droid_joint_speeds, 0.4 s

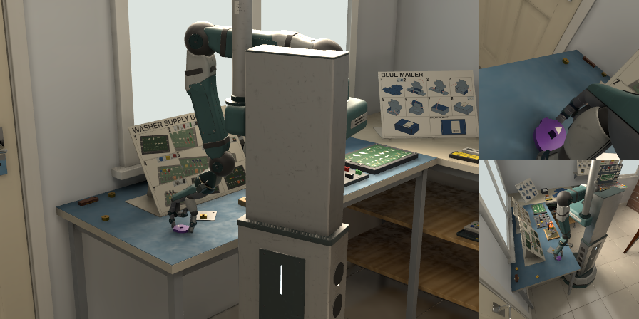R joints -101 77 118 -53 16, -41 397 796, -17 1 -99, 3 100 0, 31, tips 15 14 125, 15 77 126, 6 44 70. Torso joints 826. Base. Camera -1616 -754 1625, 82 49 -31, 51 -86 -1

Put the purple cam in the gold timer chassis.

[0.05, 0.18, 0.02, -0.42, 0.86, 0.83, -0.004, -0.001, 0.000, 0.000, 0.000, 0.000, 0.000, 0.000, 0.000, 0.000, 0.000, 0.000, 0.000]
